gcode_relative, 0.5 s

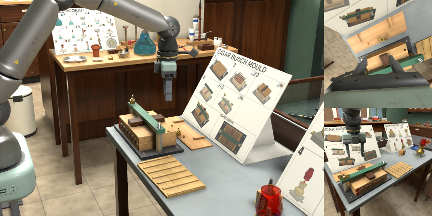R 604 25 148, 0 0 -100, -33 -94 0, 62. Camera 42 -1221 612, 37 86 -35, 92 -40 0

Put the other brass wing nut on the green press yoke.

G91 G1 X24.3 Y-29.8 Z-72.9 A0.3 B-0.2 C-8.1 S62.2
